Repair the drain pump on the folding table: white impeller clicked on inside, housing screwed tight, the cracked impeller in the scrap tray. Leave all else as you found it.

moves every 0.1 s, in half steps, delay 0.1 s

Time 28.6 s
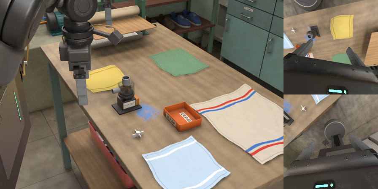C532 R462606425500600500512500401110e453530358 L467606544500600500488500599110e404538533

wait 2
L498500501499502498500
L497498503497504497500
L493498504495506495500
L490498507493508491500
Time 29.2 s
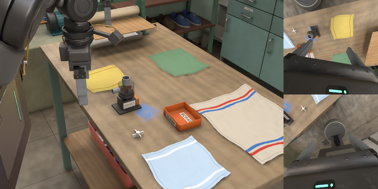C532 R462606425500600500512500401110e453530358 L466606545501600499490501600110e403539533

L488498508493510490500
L486498510490514486500
L484498511487516485500
L484500509487520483500
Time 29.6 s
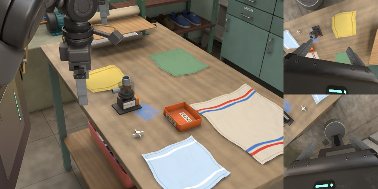C532 R462606425500600500512500401110e453530358 L464606546509599492499508600110e396542538

L486502508488522479500
L487504506487526475500
L488504503486530471500
L492504500485534469500
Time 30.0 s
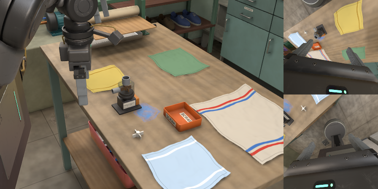C532 R462606425500600500512500401110e453530358 L461606548522595480517516597110e385550545

L496506495486536466500
L503508489487540462500
L510506483488544458500
L516502475490546455500e482600549
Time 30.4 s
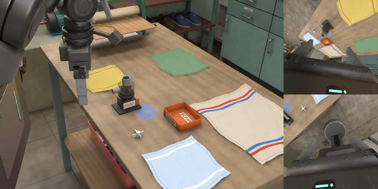C532 R462606425500600500512500401110e453530358 L461608547538585464546517587110e375564554

L522498467492548450500
L528494459494550448500
L534486449496554443500
L535478440500554440500e538600533
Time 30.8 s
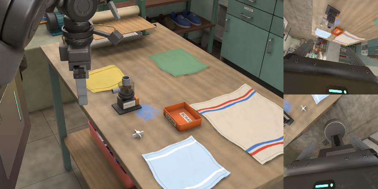C532 R462606425500600500512500401110e453530358 L465607540549567444576499565110e373585563

L534470430499556438500e556600530
L530472421493556446500e571588524
L518480414483556463500
L515492411480554479500e584558510
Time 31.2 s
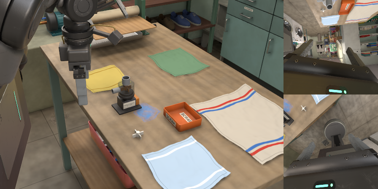C532 R462606425500600500512500401110e453530358 L472602525545546424588467533110e383604569

L532512414484548488500e603546504
L555530416491540490500e615534495
Re500500500 L569540412500536492500e623516486
L567542404507536494500e625496478
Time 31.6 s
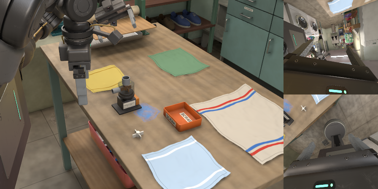C532 R462605425500600500512500401110e453529358 L479605508522535409591460507110e404613570

L559536398512534492500e622482470
Re499500498 L549530395518534491500e616466461
L542532397523532492500e608452455
L536532405526530491500e598440448
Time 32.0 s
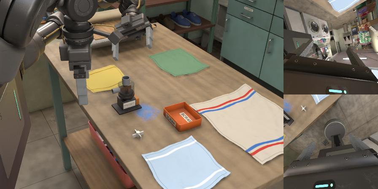C532 R462606425500600500512500401110e453529358 L491613487501543410587456480110e429610564

L530530413530530489500e590426442
L522532423537528490500e580416436
L520530436539524489500e566408432
L518528451540522487500e551408432
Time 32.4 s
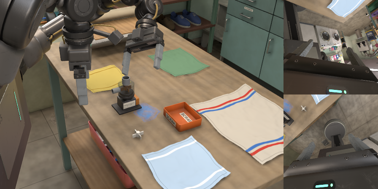C532 R462606425500600500512500401110e453530358 L496619470487562423577458453110e447596552

L518524468540520487500e540408429
L516520483542516486500e528408430
L517514495542514486500e517410429
L519508507542512486500e509412429
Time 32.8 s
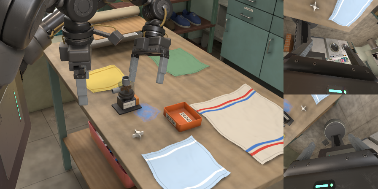C532 R462606425500600500512500401110e453530358 L500624465484582445566468432110e456578538

L517504516540510487500e502420433
L517498522538508487500e494424435
L516492529534506486500e490432441
L517486531532504487500e485440446
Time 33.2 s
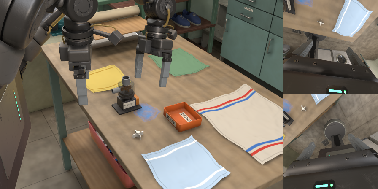C532 R462606425500600500512500401110e453530358 L504624468489595470559482421110e457561525

L515482531530502489500e484446449
L512482530526502491500e485454452
L510482528523500492500e485462461
L507482525519500493500e485470469
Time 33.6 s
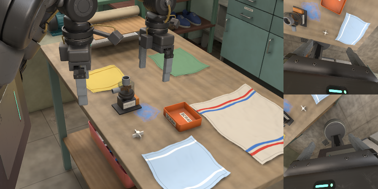C532 R462606425500600500512500401110e453530358 L507621474496599489556493418110e454550514

L506484523515500494500e489474474
L505488517512500497500
L503492510508500498500
L501496504
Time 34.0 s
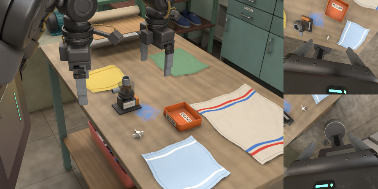C532 R462606425500600500512500401110e453530358 L508618478499600499556499417110e451545509

hold
hold
B500500501
B500500507
B501500518
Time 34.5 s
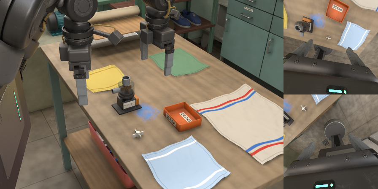C532 R462606425500600500512500401110e453530358 L508618479500600500556500417110e451545508

B502500532
L499500504 B502500543
R499500504 B502500553
L497500503 B503500561
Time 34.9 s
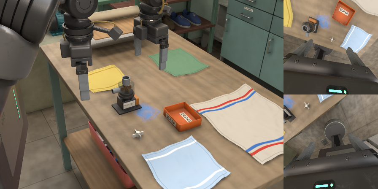C532 R461606431500600500520500402110e458530364 L502618489500600500563500422110e443545514

B504500569
L498500501 B504500574
L499500502 B504500576
R498500501 B504500577
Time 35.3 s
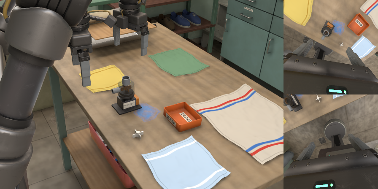C532 R457606447500600500539500408110e466530380 L485618511500600500577500437110e422545524

B503500576
B503500573
B503500567
B503500560
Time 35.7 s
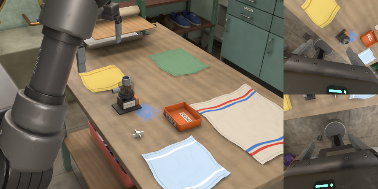C532 R447606463500600500559500419110e472530400 L460618532500600500590500456110e396545530

B503500552
B503500541
L503500497 B502500530
B501500518
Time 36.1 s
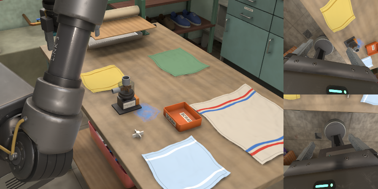C532 R439606472500600500571500430110e474530414 L441618543500600500596500471110e378545530

R503500497
L503498497
hold
hold
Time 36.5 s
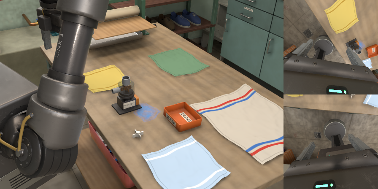C532 R438606474500600500573500432110e474530417 L437618544500600500597500474110e375545530

hold
hold
hold
hold
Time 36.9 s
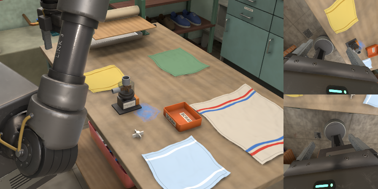C532 R438606474500600500573500432110e474530417 L437618544500600500597500474110e375545530

R500500500500532500472 L500500500500526500490
R500500500500564500500 L500500500500556500500
R500500500500592500500 L500500500500580500500
R500500500500606500500 L502500499500592500500
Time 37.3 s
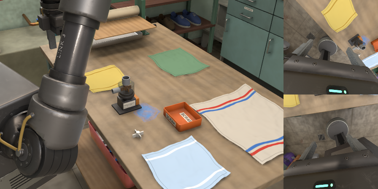C532 R438606474500600500551500414092e475530418 L437618544500600500587500451103e375544529

R500500500500612500500 L499500498500598500500
R500500500500614500500 L499498498499600498500
R500500500500616500500 L500498500499600498500e496494493
R498500499500616500500e506506507 L500500500500598500500e500500500
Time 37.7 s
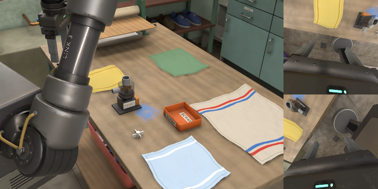C532 R438606474500600500476500403082e478533421 L437617544500600500537500407100e375542527

R500500500500616500500e500500500 L500500500500588500500
R500500500500616500500 L502500499499574498500e497502503
R499500498500616500500e499498498 L509506495492552488500
R499500498500616500500 L519516493486534479500e464538556
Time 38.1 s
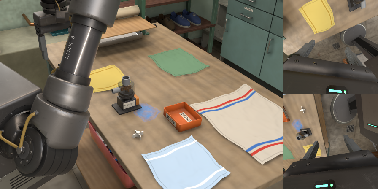C532 R438606474500600500414500450082e479534423 L438618544501600499481499402100e375541526

R500500500500614500500e496496495 L526528491480524472500e461554567
R499500502500614500500 L536538488479522470500e468560565
R501500502500616500500e495498497 L547546483479522470500
R502498499500616500500e498498499 L554552479480522472500
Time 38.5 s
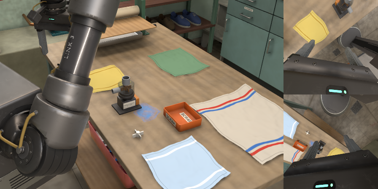C532 R438606474500600500404500527082e479534422 L444624542518597484462492408100e368550538

R501500498500616500500e498500501 L556558478478522473500
R499500498500614500500e498498501 L557560480477520471500
R500500500500614500500 L553560481477520471500
R500500500500614500500e498498499 L551560482479522470500
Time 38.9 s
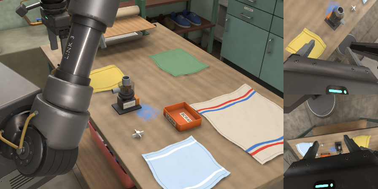C532 R438606474500600500452500588082e479534422 L455635537532589467447488416100e368564548

R500500500500616500500 L548560480479522470500
R502500499500616500500e497498497 L550560480479522470500
R500500500501614502500e499498498 L547560483480522472500
R500500500500616500500e500498500 L545564483478522473500
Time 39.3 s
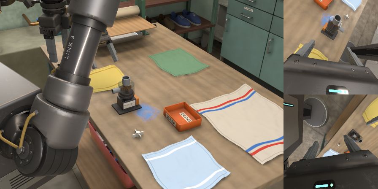C532 R438606474500600500530500595082e479534423 L465647534541575449432488427100e370580555

R499500498500614500500e499498498 L545562481477520471500
R500500500500612500500 L543558482479520470500
R499500498500602500500e502502501 L535550484479522470500
R501500502501586502500e499498496 L529540486480522472500
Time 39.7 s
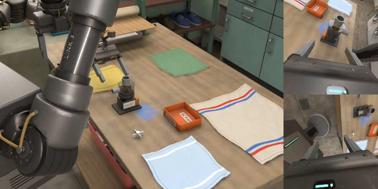C532 R438606474501600500589499546082e479534423 L474659530546558433420493440100e377598559

R510508507501564502500 L522530490483518476500
R521516517500544500500 L514518492486514481500
R540530532498534501500 L507508496
R555542547500530500500 L501504498497502497500
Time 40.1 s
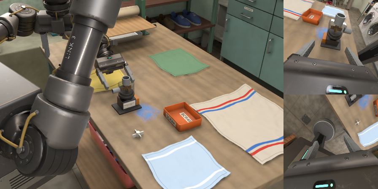C532 R441608476500600500600500506082e480535424 L477665528544543421413500451100e383611558

R564550557500530500500
R569554560500530500500e522534535 L500500500
R571554561500532500500
R571554559502532499500
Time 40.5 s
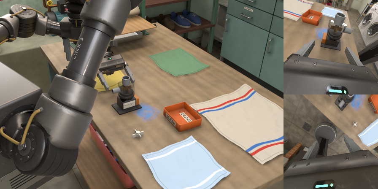C532 R454618488499600499599500484082e485542431 L478665528544542421413500451100e383612558

R571554561502530499500
R571554561502530499500
R571554561499532498500
R569554560499532498500
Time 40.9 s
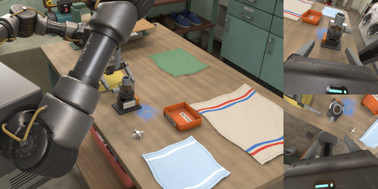C532 R468629500499600500593501463082e489551439 L478665528544542421413500451100e383612558

R564552557502530499500e501544539
R558546552502530499500
R547534541502526499500
R530522527502520499500
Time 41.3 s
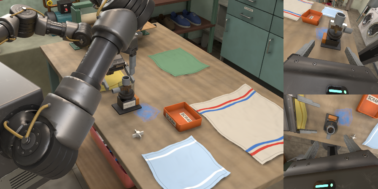C532 R481639511499600499583500444082e489560447 L478665528544542421413500451100e383612558

R514510513502512499500
hold
R500500500
hold
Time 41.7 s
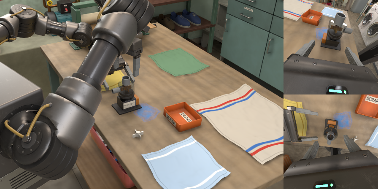C532 R483641513500600500578500438082e489564450 L478665528544542421413500451100e383612558

hold
R500512500 L507510488
R500526500 L514520475
R500540500 L521530463
R500548500 L524534458
